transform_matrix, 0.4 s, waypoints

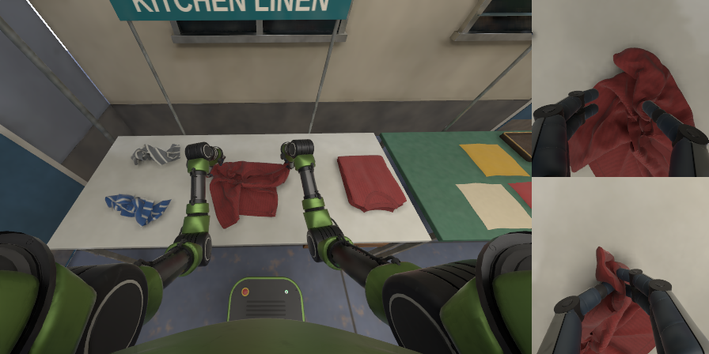R 680 -118 922, 17 -10 -98, -82 -56 -9, 0, tips 0 -12 143, 12 3 146, -12 3 145. L 658 259 916, 15 21 -97, 80 -60 0, 60, tips 0 40 145, 12 -38 147, -12 -38 147. Base. Head 0 55. Camera 107 0 1632, 57 0 -82, 0 -100 0
right matrix: 0.545 -0.821 0.169 0.680 -0.820 -0.564 -0.096 -0.118 0.174 -0.086 -0.981 0.922; gripper: 0.000; thumb: 0.000 -0.012 0.143; index: 0.012 0.003 0.146; middle: -0.012 0.003 0.145
left matrix: 0.582 0.799 0.150 0.658 0.772 -0.601 0.207 0.259 0.256 -0.005 -0.967 0.916; gripper: 0.060; thumb: 0.000 0.040 0.145; index: 0.012 -0.038 0.147; middle: -0.012 -0.038 0.147
base: 0.000 0.000 0.000
head: 0.000 0.960

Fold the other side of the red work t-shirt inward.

right matrix: 0.544 -0.822 0.169 0.680 -0.821 -0.563 -0.096 -0.118 0.174 -0.086 -0.981 0.922; thumb: 0.000 0.015 0.127; index: 0.012 -0.022 0.131; middle: -0.012 -0.017 0.133
left matrix: 0.495 0.858 0.134 0.689 0.830 -0.513 0.220 0.333 0.257 0.002 -0.966 0.906; thumb: 0.000 0.039 0.145; middle: -0.012 -0.038 0.146
head: -0.001 0.957
